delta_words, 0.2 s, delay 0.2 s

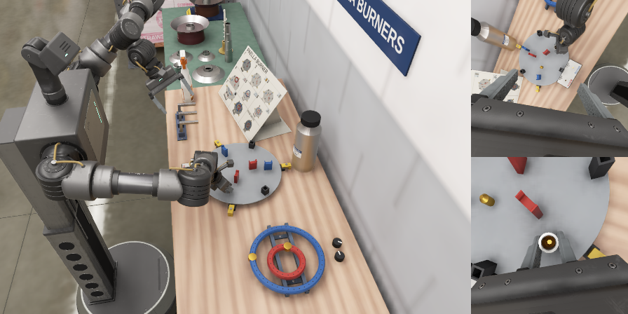R -47 1194 1005, 39 87 32, 64 -1 -77, 29. L -222 811 1092, 48 87 -14, -83 40 -39, 110. Base. Camera 2138, -1 71 70, 100 1 0

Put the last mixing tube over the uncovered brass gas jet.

R down 1 tipaway 0 open 25 L right 0 B500500500
